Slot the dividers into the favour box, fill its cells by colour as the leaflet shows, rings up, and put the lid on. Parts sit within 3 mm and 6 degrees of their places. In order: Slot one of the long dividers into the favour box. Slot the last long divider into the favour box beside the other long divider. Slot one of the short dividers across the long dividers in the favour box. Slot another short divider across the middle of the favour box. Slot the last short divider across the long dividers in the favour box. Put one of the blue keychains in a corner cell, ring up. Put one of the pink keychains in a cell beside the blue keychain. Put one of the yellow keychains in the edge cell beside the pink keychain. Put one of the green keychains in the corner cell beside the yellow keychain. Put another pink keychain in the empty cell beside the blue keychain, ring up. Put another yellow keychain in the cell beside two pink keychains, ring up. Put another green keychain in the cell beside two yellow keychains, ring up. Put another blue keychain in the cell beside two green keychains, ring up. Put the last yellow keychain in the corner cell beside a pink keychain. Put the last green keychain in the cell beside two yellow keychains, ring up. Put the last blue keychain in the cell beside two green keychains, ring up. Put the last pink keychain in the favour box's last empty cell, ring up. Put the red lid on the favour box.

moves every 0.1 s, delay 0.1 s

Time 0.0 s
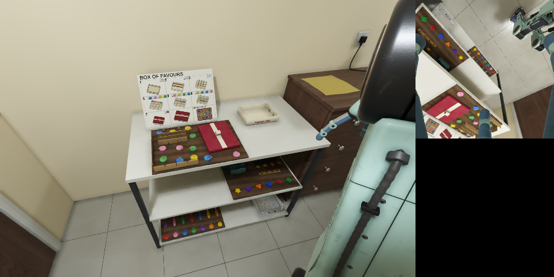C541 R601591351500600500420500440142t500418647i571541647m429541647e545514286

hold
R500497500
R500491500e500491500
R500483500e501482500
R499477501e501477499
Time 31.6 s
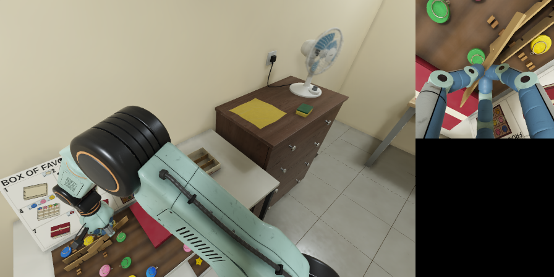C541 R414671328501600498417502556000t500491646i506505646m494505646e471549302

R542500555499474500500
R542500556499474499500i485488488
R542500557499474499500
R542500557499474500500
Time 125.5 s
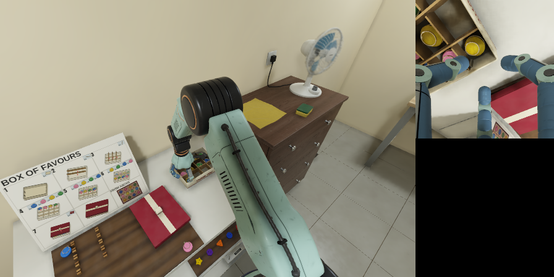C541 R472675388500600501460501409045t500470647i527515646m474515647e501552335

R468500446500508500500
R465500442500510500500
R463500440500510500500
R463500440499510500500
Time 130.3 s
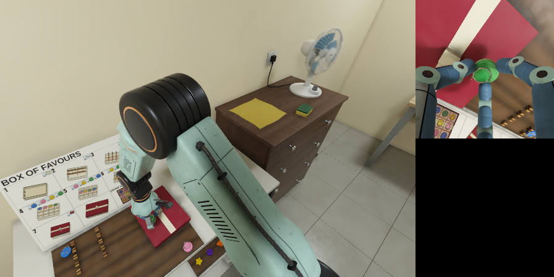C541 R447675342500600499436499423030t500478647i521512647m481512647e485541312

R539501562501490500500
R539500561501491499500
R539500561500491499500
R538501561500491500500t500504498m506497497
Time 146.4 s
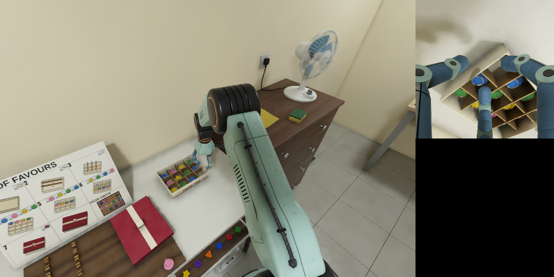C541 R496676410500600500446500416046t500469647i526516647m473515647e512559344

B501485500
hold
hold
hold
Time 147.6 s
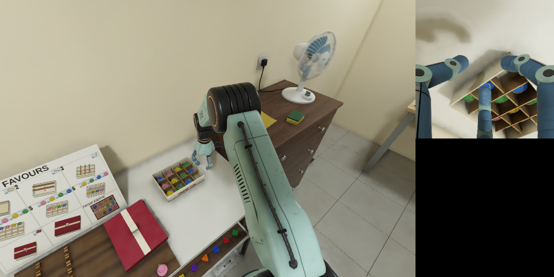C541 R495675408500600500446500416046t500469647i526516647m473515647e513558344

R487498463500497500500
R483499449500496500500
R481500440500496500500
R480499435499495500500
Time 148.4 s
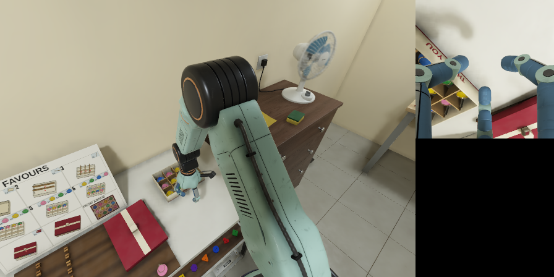C541 R480674362500600501456501410046t500469647i526516647m473515647e504538324

R479500434499495500500
R479500434499496500500
R478500434499496500500
R479502435499495501500
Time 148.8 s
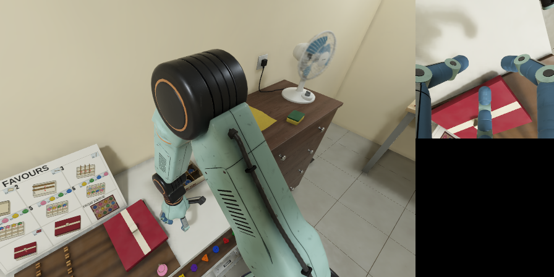C541 R471674333501600501462501407046t500469647i526516647m473515647e497532311

R480507438499495501500
R482516446499496500500
R485524456499497500500
R490523469
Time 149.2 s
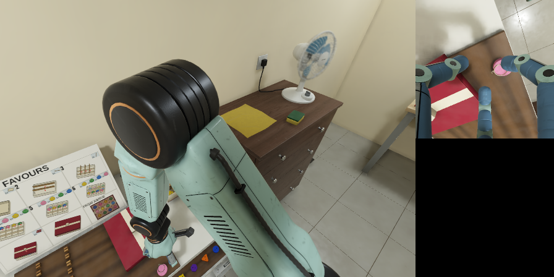C541 R463679308500600501469501405046t500469647i526516647m473515647e487532299

R494516481499499501500
R498509491
hold
R500501500499500500500
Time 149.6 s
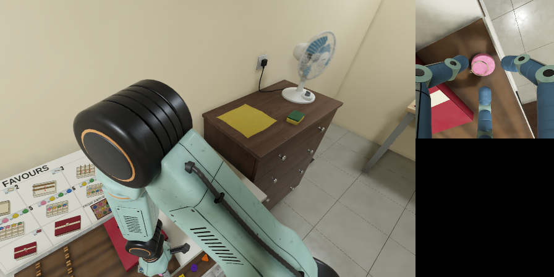C541 R461685301500600500470500405046t500469647i526516647m473515647e479537296

hold
hold
hold
hold
hold
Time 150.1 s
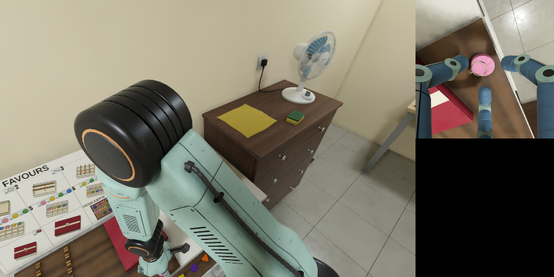C541 R461685301500600500470500405046t500469647i526516647m473515647e479537296

hold
R501500501
hold
R500500500
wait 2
R499510501500499500500t500506500i496497500m505497500
R499517503500498500500
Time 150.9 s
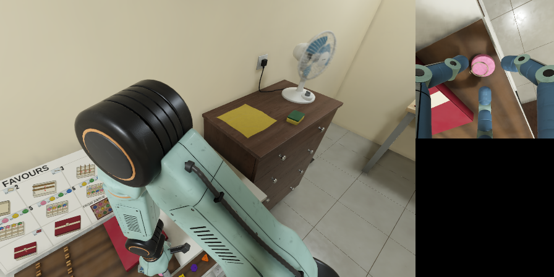C541 R461685301500600500470500405046t500469647i526516647m473515647e479537296

R499513502t500506500i496497500
R499504501t500506500i495497500m505497500
Rt500506500i495497500m504497500
Rt500506500m504497500
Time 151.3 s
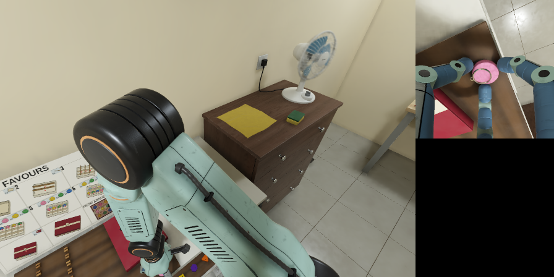C541 R461689302500600500472500404034t500476647i522513647m478513647e476541298

Rt500502499i498499499m502499499
R500501499t500505497i494497497m506496497
R500495500i493496497m507496497
R501486503
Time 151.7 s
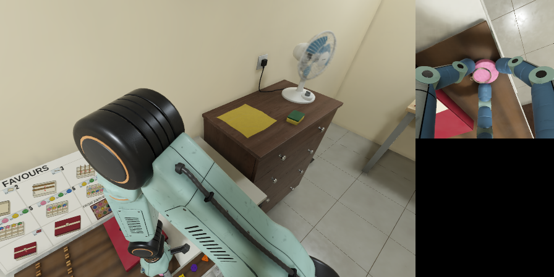C541 R461689302500600500472500404030t500478647i520512647m480511647e476541298

R503475512
R506470522500501500500
R510478536
R513490550500501500500
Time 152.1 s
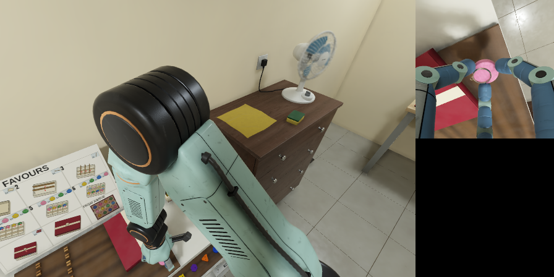C541 R462678309499600500471500404029t500478646i520512647m480511647e484534298

R515498562
R517500568500502499500
R518500569
R518500569501502500500
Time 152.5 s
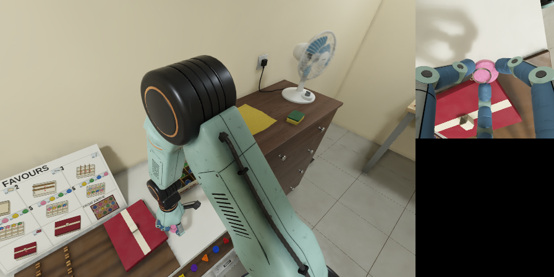C541 R469677335500600499469499405029t500478646i520512647m480511647e493534310

R518500570
R518501570501501499500
R518501571501502499500
R517501569
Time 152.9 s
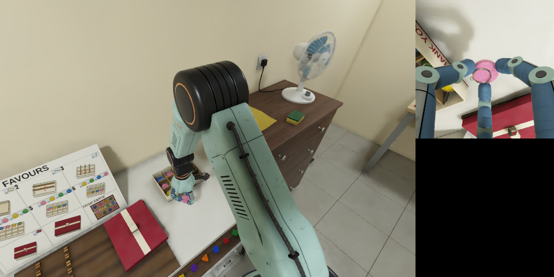C541 R477677365500600499467499406029t500478646i520512647m480511647e500540324

R517501566501502500500
R515501559
R512501547
R508502534502501499500
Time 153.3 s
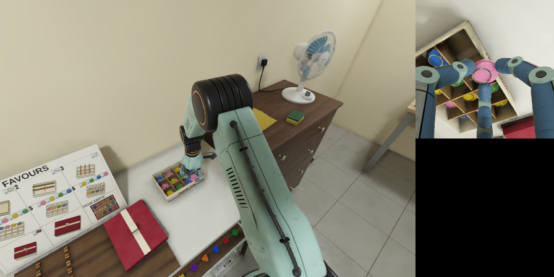C541 R484677393499600499465499406029t500478646i520512647m480511647e506551336

R504506519
R502509509
R501506503
hold
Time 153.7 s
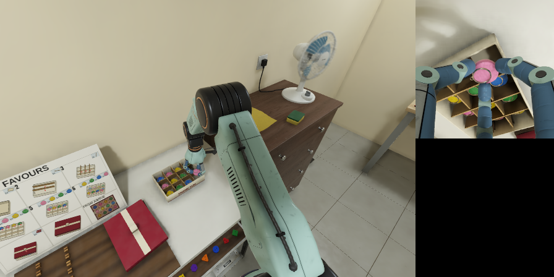C541 R486680400500600500464500407029t500478646i520512647m480511647e507557341

hold
hold
R500501498500499500500
R500502498500497500500
hold
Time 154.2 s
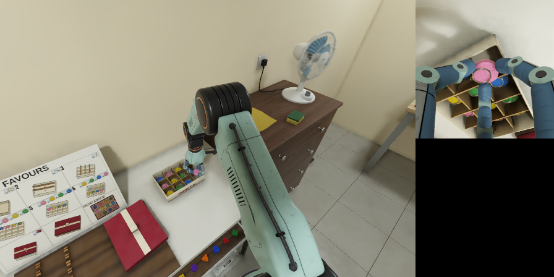C541 R486680400500600500464500407029t500478646i520512647m480511647e507557341

R500501499
hold
Rt500504499i493497497m507498497
Rt500503499i495498498m505498498
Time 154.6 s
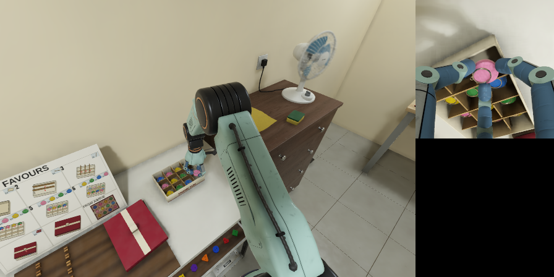C541 R486680400500600500466500406029t500478646i520512647m480512647e507557341

Rt500501500i498499500m502499500
Rt500499500i501501500m499500500
Rt500497500i503502500m497501500
Rt500495500i504502500m495502500
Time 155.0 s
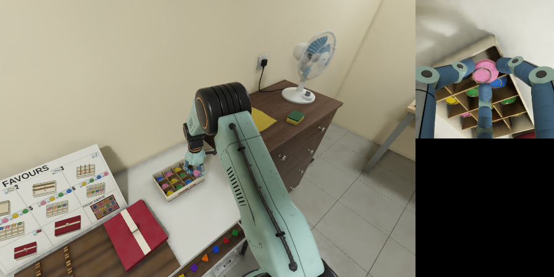C541 R486680400500600500466500406032t500477647i521512647m479512647e507557341

Rt500493500i506503500m494504500
Ri504502500m496503500
hold
hold
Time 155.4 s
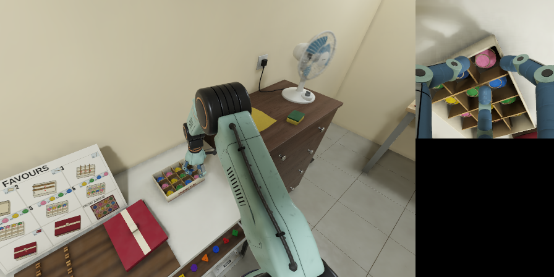C541 R486680400500600500466500406045t500470647i526515647m474515647e507557341

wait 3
R499492499i499500500
R496486496500501500500
R489488487500503500500
R480494477499505500500
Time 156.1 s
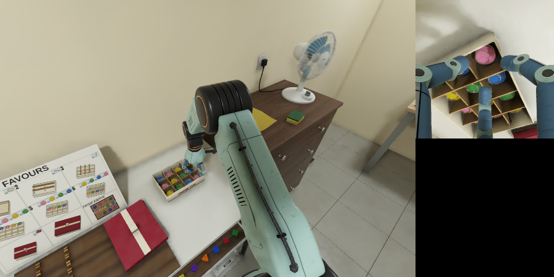C541 R485677399500600500466501406045t500470647i526515647m474515647e507555340

R468498464499508500500
R459499454500510500500
R454500447500511500500
R452500444500512500500
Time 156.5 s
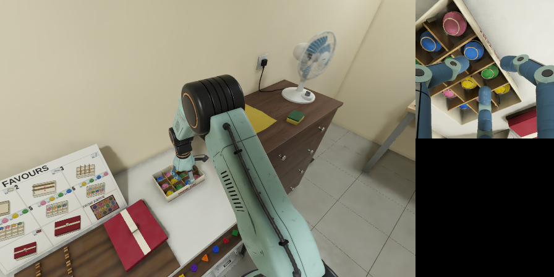C541 R472676384500600500455500410044t500470647i526515647m474515647e500549332

R451500443500512500500
R450499443499512501500
R450500443499513501500
R452500444499513500500
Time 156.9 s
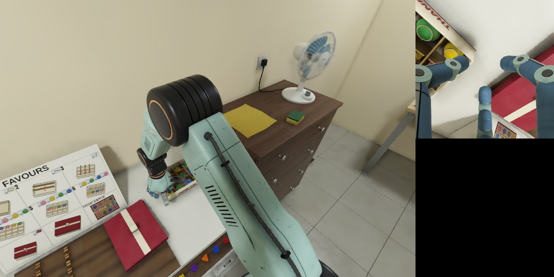C541 R448676356500600500438500421044t500470647i526515647m474515647e485545317

R457500450499511500500
R464501459500509501500
R475504472500506501500
R485507483499504500500
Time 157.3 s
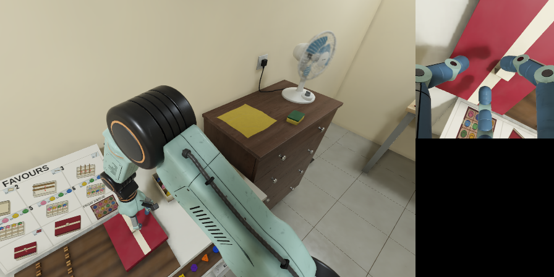C541 R432676338500600501428501431044t500470647i526515647m474515647e478545309

R493505492
hold
hold
hold
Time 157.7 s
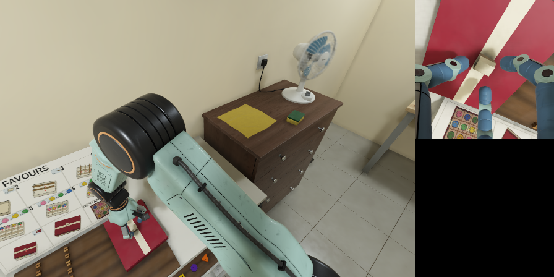C541 R428678333501600500425501434044t500470647i526515647m474515647e475547306

R500508501t500505500i495497500m505497500
R499516501
R499517501t500505500i495497500m505497500
R499513501t500505500i495497500m505497500
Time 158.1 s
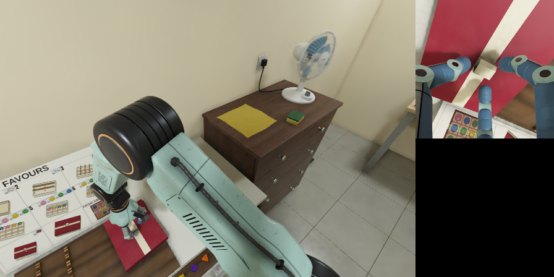C541 R428681333501600500425500434038t500473647i523513647m477514647e473549307

R500507500t500505500i495497500m505497500
Rt500505500i495497500m505497500
Rt500505500i499499500m505497500
Rt500505500m505497500
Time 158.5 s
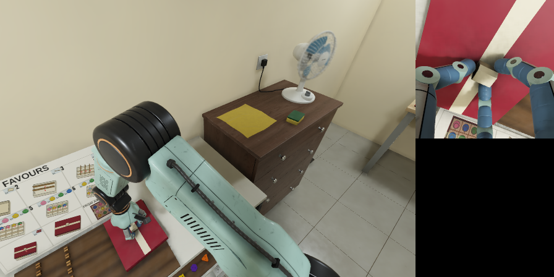C541 R428684333500600500425500434027t500479647i519511647m482511647e472552308

Rt500505500i501500499m501499499
Rt500505500
Rt500505500
Rt500505500
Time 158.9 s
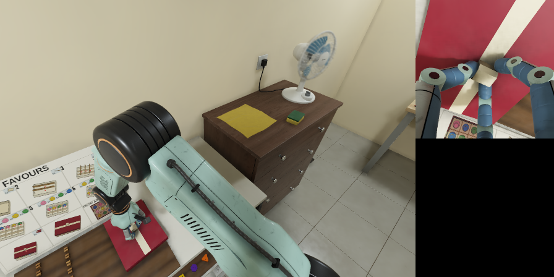C541 R428684333500600500425500434022t500485647i520511647m483510647e472552308

Rt500506500
Rt500503498i495497498m505497498
Rt500505496i490494495m510495495
Rt500508494i485492493m514492493
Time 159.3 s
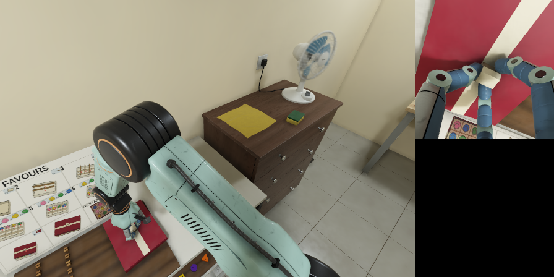C541 R428684334500600500425500434019t500490647i519511646m483509646e472552308

R500498500i487493494
R500495500m512495495
R500488500t500506497
R500482500
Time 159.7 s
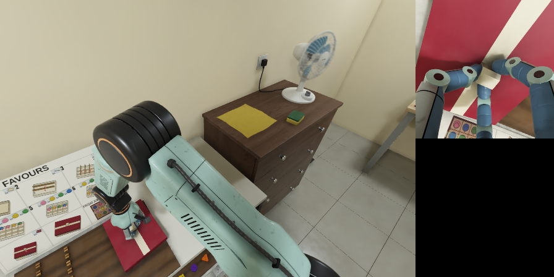C541 R428683333500600500425500434015t500491645i518509645m485507645e473551308

R500476500m512495494
R500473500
R500477500
R500483500
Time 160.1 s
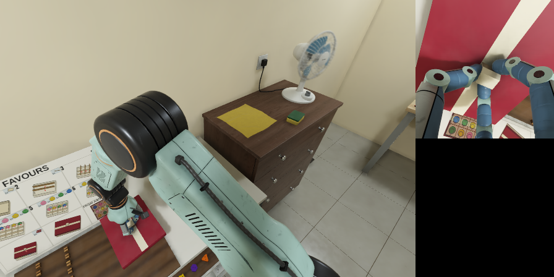C541 R428674333500600500425500434015t500491645i518509645m485507645e476545306

R500491500
hold
hold
hold
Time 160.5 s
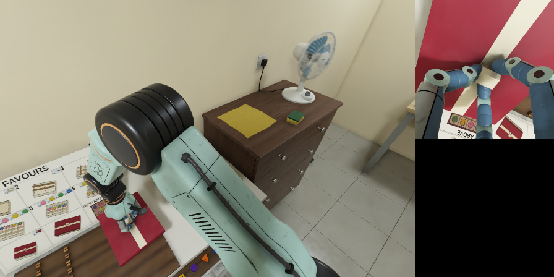C541 R428669333500600500425500434015t500491645i518509645m485507645e478542305

R505500505500504500500
R512500512501511501500
R522500524502520501500
R530500534502529501500
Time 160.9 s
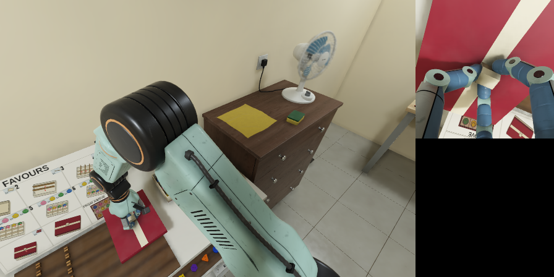C541 R432669337500600501418500443015t500491645i518509645m485507645e480542306

R534500540502534501500
R534499544502536501500
R532499546503537501500
R529500547503537502500
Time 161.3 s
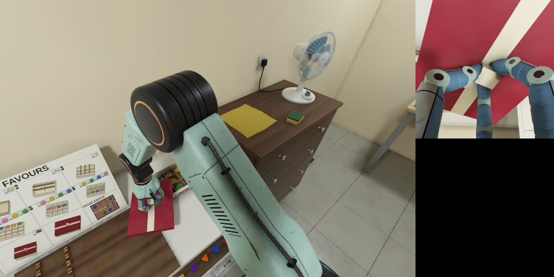C541 R446669355499600504400499490015t500491645i518509645m485507645e487541313

R527500548503537502500i487495494
R525500549502536502500
R522500551502537503500
R520500551503536503500
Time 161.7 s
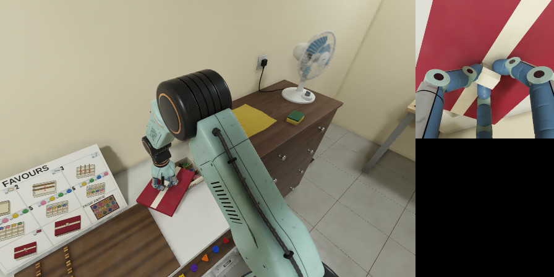C541 R457669377499600507411495544015t500491645i518509645m485507645e493544323

R516500544503530503500
R511501535502524503500
R506504521501515502500
R503507510501507500500t500505497m513495493
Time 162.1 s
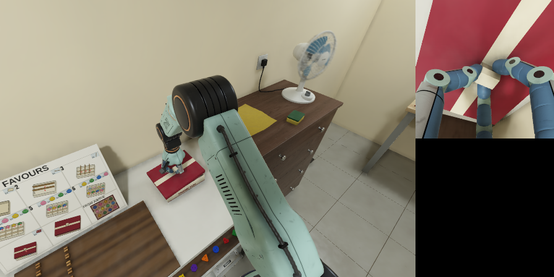C541 R463670394498599510437491577015t500491645i518509645m485507645e498550331

R501505503
R500502500501500500500
hold
hold
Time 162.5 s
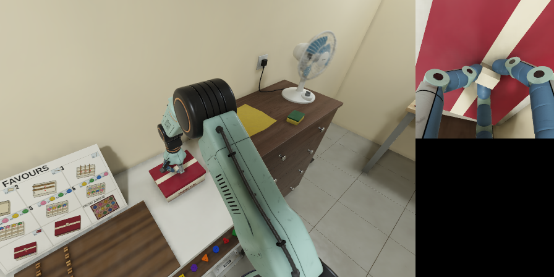C541 R464672396498599511440490579015t500490645i518509645m485507645e498552333

R499503499
R499506499499499501500
R499508499
R500507500
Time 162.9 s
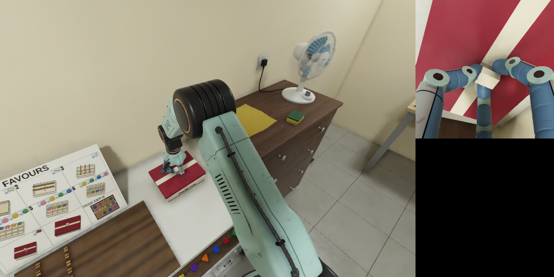C541 R464673395497599510439490579015t500490645i518509645m485507645e497552333

R501505504
R501503508
R501502507499500500500
R500502503
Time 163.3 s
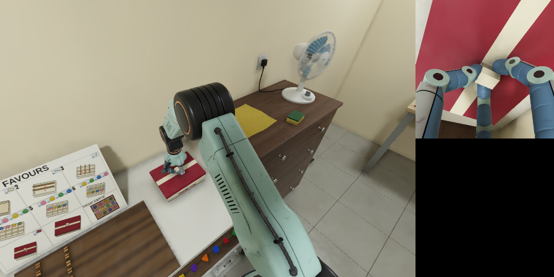C541 R464676397497599510439490579015t500490645i518509645m485507645e497555335

R500504502497500500500
R500506501495500500500t500505498
R500507501495500500500
R500507501496500500500
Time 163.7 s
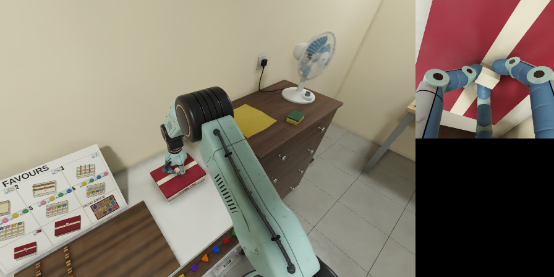C541 R464678398498600505439495579015t500490645i518509645m485507645e497558337

R500507500
R500506499
R500504499
hold
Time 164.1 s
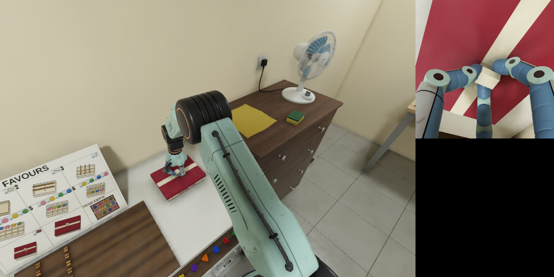C541 R464680398498600502439497579015t500491645i518509645m485507645e497561339

hold
R500500499499500500500t500502499i493497497m507498497
R500499499t500499500i499500500m501500500
R500499500t500498500i502501500m498501500
Rt500496500i504502500m496502500
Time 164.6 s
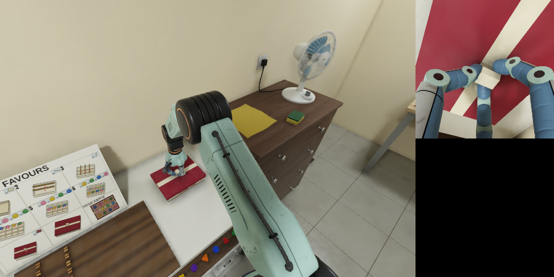C541 R464680397498600501439498579016t500490645i518509646m485507645e497561339

R500499500t500485500i509506500m491506500
Rt500479501i514509500m485510500
R500499500i509507501m490507501
R500498500i502502501
